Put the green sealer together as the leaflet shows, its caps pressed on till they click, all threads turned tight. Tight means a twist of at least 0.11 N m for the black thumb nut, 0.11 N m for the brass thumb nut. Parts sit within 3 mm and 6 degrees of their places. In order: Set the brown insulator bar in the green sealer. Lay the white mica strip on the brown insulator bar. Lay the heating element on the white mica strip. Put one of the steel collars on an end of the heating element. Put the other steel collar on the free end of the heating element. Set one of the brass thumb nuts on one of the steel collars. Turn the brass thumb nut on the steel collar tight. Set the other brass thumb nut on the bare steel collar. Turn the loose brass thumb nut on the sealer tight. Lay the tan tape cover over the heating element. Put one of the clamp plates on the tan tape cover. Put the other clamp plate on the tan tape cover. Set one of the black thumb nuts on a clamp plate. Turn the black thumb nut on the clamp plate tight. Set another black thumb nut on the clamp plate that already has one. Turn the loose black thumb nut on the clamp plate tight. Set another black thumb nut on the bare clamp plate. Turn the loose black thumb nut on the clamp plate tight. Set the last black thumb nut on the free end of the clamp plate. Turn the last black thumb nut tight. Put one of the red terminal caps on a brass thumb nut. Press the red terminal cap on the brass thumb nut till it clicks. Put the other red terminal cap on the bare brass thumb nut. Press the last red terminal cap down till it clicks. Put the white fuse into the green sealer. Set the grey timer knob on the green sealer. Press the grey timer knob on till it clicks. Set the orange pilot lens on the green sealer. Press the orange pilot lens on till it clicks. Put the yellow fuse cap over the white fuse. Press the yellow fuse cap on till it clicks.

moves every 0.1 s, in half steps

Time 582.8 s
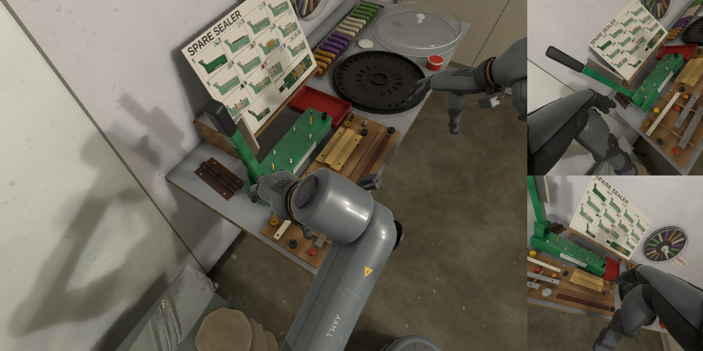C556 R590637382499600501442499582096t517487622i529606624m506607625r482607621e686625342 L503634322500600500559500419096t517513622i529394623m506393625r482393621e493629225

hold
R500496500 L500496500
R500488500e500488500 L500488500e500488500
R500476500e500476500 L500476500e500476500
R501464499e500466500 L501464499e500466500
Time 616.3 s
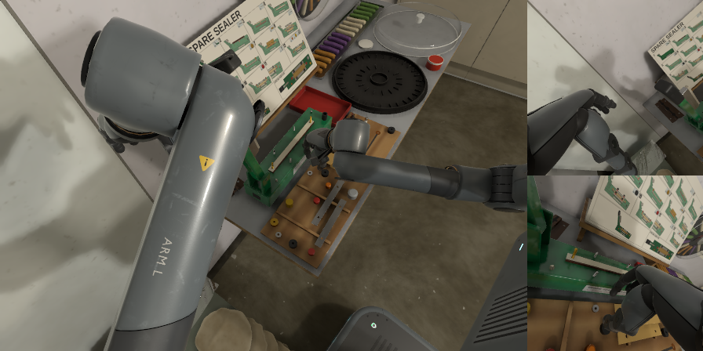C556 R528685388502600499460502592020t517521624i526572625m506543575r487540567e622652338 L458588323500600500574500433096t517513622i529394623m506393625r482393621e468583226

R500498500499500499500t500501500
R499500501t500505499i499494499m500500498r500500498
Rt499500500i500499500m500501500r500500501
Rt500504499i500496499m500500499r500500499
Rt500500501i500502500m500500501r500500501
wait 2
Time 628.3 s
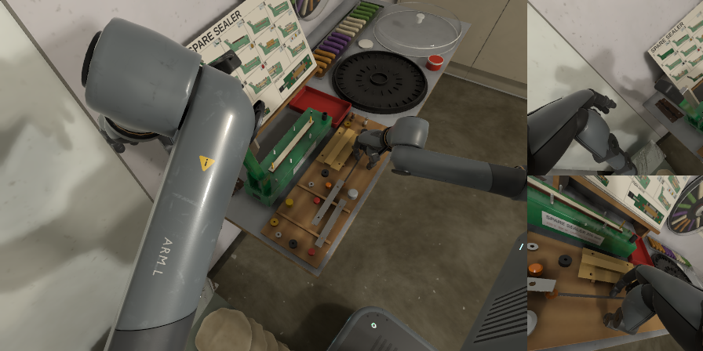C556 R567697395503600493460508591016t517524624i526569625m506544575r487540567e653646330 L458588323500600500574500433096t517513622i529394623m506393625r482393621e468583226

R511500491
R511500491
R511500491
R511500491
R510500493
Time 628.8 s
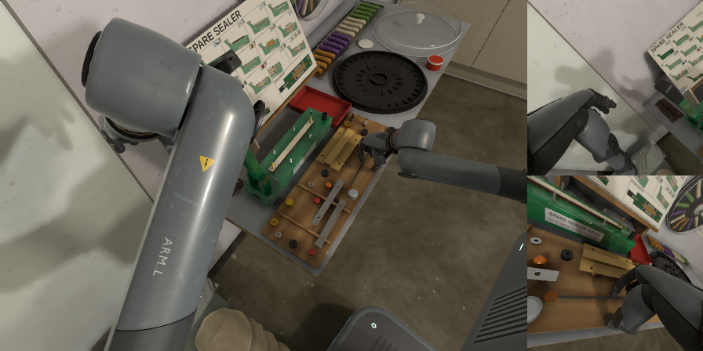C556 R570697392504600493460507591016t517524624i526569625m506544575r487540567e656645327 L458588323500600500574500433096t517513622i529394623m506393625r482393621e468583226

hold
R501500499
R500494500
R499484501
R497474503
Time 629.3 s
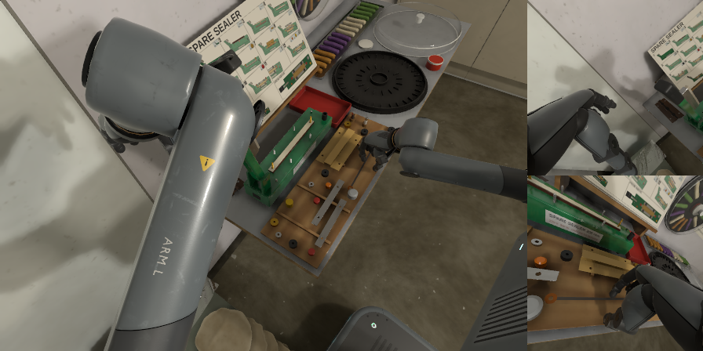C556 R570695392503600493460508591016t517524624i526569625m506544575r487540567e656645327 L458588323500600500574500433096t517513622i529394623m506393625r482393621e468583226

R499468501
R500472500
R500482500
hold
R500498500
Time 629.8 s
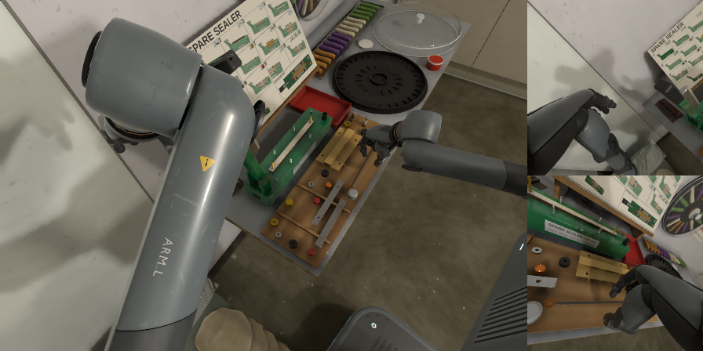C556 R570690392503600493460508591016t517524624i526569625m506544575r487540567e656644328 L458588323500600500574500433096t517513622i529394623m506393625r482393621e468583226

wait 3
Rt500499500i500502501
Rt500492501i501511502
Rt500482502i502520502
Rt500472500i503529499
Rt500472497i502526497
Rt501481496
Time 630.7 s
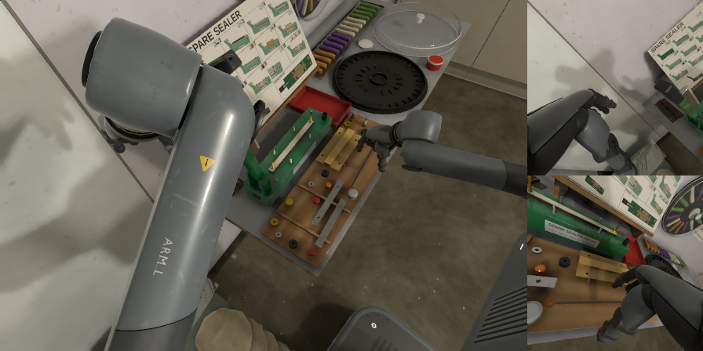C556 R570690392504600493460508591057t517498625i528599626m506544575r487540567e656644328 L458588323500600500574500433096t517513622i529394623m506393625r482393621e468583226

Rt501489497
Rt500495499
hold
Rt500503501
R499502501t500513502i500494501
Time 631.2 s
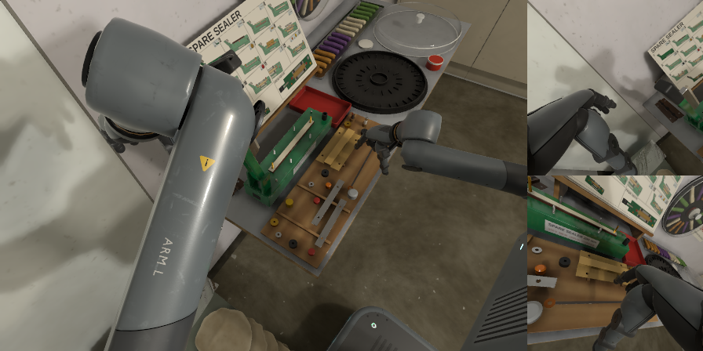C556 R570690392504600493460508591071t517487622i529605624m506544575r487540567e656644328 L458588323500600500574500433096t517513622i529394623m506393625r482393621e468583226

R499508504501496501500t500514502i499489501
R494516508503490503500t500512501i499489501
R493524513507488504500t500507500i499488496
R494526514508486506500i499488491
R497524511507488504500i499488486
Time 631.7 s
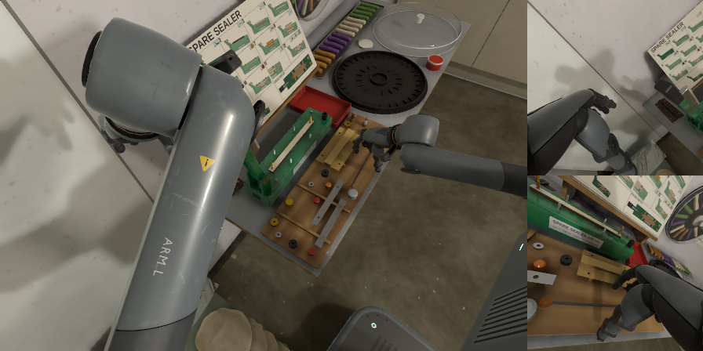C556 R569695395501600498452503588044t517504626i527586622m506544575r487540567e657644328 L458588323500600500574500433096t517513622i529394623m506393625r482393621e468583226

R497516508506492503500t499501496i499489487
R499508504501496501500t500506492i499490493
R499502501t500511484i499490497
R499500501t500510486i499489499
Rt500509491i499489500
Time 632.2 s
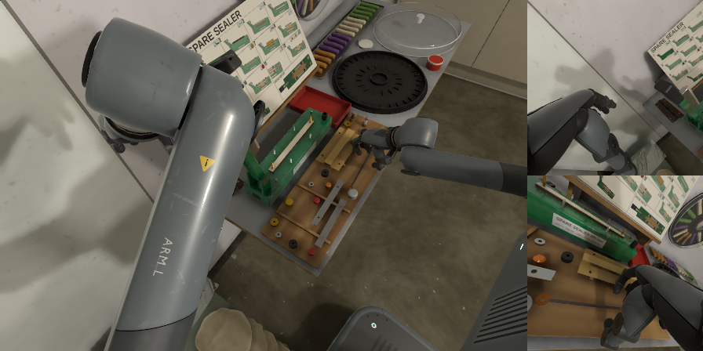C556 R568697397500600500448500586026t517514611i526569609m506544575r487540567e657643329 L458588323500600500574500433096t517513622i529394623m506393625r482393621e468583226

Rt500510497i499495500
Rt500511499i499496500
Rt500511500
Rt500509500
Rt501497499i500497499m500500499
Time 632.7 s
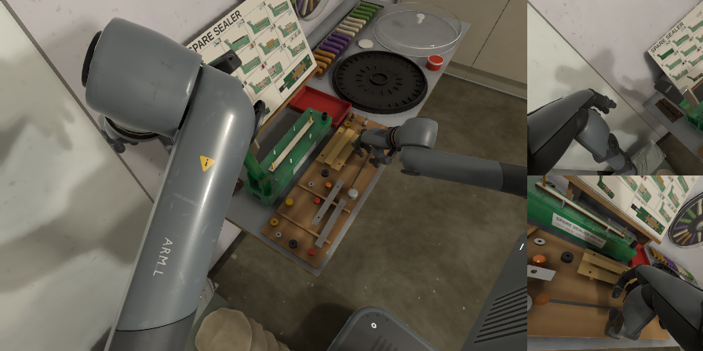C556 R568697397500600500449500586008t517528608i525562609m506544575r487540567e657643329 L458588323500600500574500433096t517513622i529394623m506393625r482393621e468583226

Rt501498499i500496499m500500497r500500497
Rt500501500i500501500m500500501r500500501
Rt499503500i500502500m500500501r500500501
Rt499504500i500502501
Rt500500499i500499500
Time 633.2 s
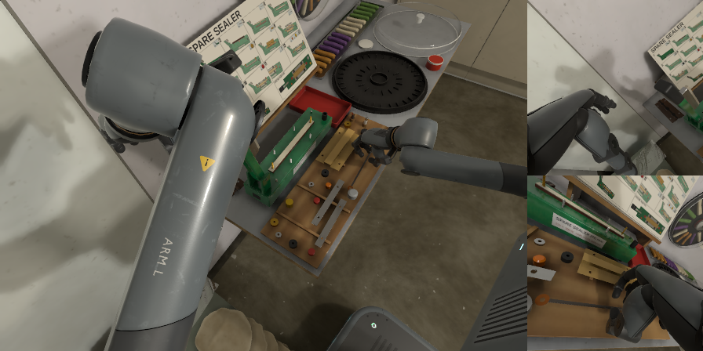C556 R568697397500600500449500586006t517530607i525561609m506544575r487540567e657643329 L458588323500600500574500433096t517513622i529394623m506393625r482393621e468583226

Rt501502499i500496499m500500497r500500497
Rt501500500i500499500m500501500r500500499
Rt500503500i500498499m500500499r500500499
Rt499501501i500503501m500500502r500500502
R500506500503498500500r500500501
R500512500
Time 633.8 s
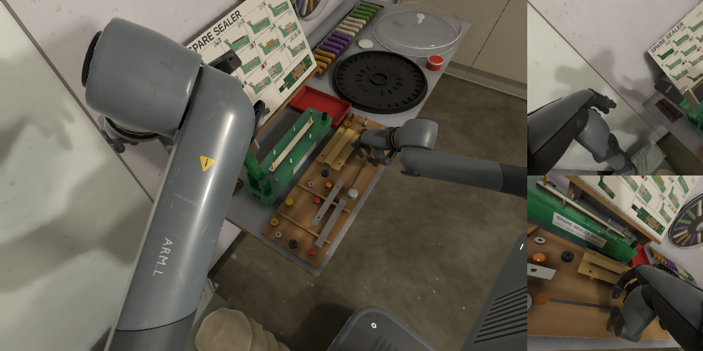C556 R568698397500600501448499585005t517531608i525561609m506544575r487540567e657643329 L458588323500600500574500433096t517513622i529394623m506393625r482393621e468583226

R500518500
R500520500501500501500
R500518500e500500500
R501512499t500501500i500499500
R500506500t500505500i499495500
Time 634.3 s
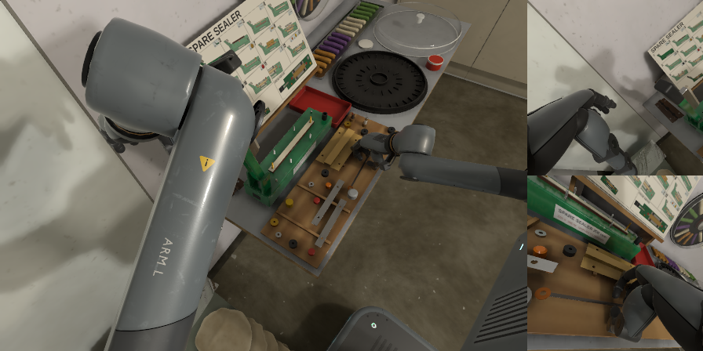C556 R568702397500600502448499585004t517532607i525561609m506544575r487540567e657644328 L458588323500600500574500433096t517513622i529394623m506393625r482393621e468583226

hold
Ri500495500
Ri499495500
Rt500502500i499495500
Rt500503500i499495500
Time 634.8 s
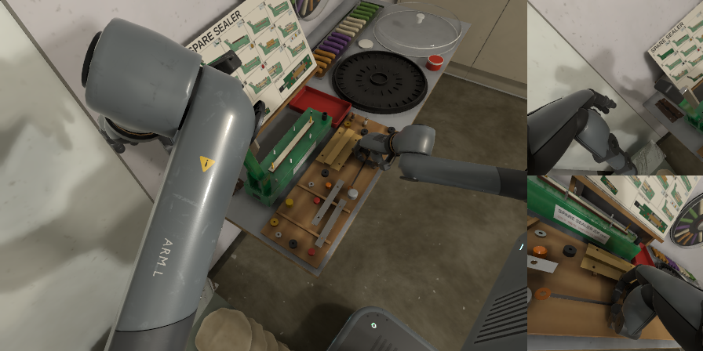C556 R568702397499600502448498585000t517536607i525554609m506544575r487540567e657644328 L458588323500600500574500433096t517513622i529394623m506393625r482393621e468583226

Rt501503500i500496500
Rt501501500i500499500
Rt501501499i500497498m500500499
R501500499t501503498i500496497m500500497r500500497
R501490499
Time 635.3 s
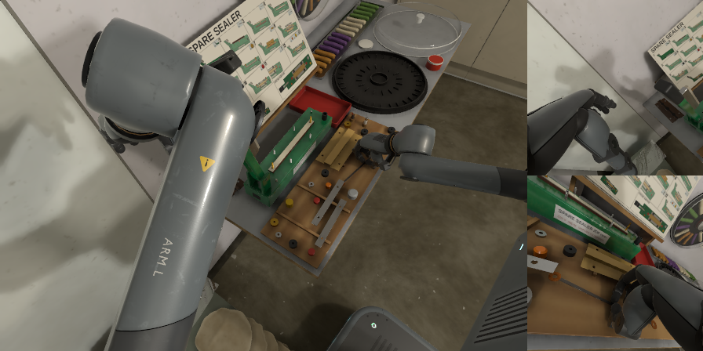C556 R568702397500600501448499585000t517537607i524552609m506544573r487540565e657644328 L458588323500600500574500433096t517513622i529394623m506393625r482393621e468583226

R500470500t501504498i500496498m500500497r500500497
R500452500m500500497r500500497
R477446503499500499500m500500497r500500497
R445448510496502496500m500500497r500500497
R418454517493504496500
